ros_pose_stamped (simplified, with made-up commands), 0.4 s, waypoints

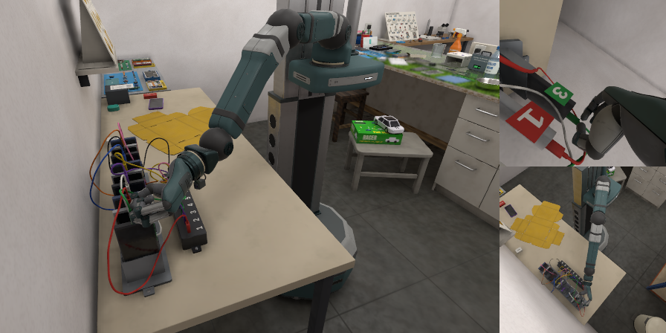R 495 -738 185, -8 -98 -18, 100 -8 -3, 0, tips 17 36 106, 18 58 107, 7 44 70. Base. Camera 1004 -698 556, -79 33 -51, 38 92 0
pose: {position: {x: 0.4950, y: -0.7381, z: 0.1845}, orientation: {x: 0.559, y: 0.527, z: -0.477, w: 0.426}}
gripper: {position: 0.0001}
thumb: {thumb_x: 0.0173, thumb_y: 0.0360, thumb_z: 0.1062}
index: {index_x: 0.0184, index_y: 0.0581, index_z: 0.1070}
middle: {middle_x: 0.0066, middle_y: 0.0441, middle_z: 0.0700}
base: {forward: 0.0000, left: 0.0000, turn_left: 0.000}

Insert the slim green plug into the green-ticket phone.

pose: {position: {x: 0.4949, y: -0.7381, z: 0.1841}, orientation: {x: 0.560, y: 0.532, z: -0.475, w: 0.422}}
gripper: {position: 0.0094}
thumb: {thumb_x: 0.0182, thumb_y: 0.0286, thumb_z: 0.1063}
index: {index_x: 0.0178, index_y: 0.0629, index_z: 0.1079}
middle: {middle_x: 0.0065, middle_y: 0.0434, middle_z: 0.0737}
base: {forward: -0.0001, left: 0.0000, turn_left: -0.001}
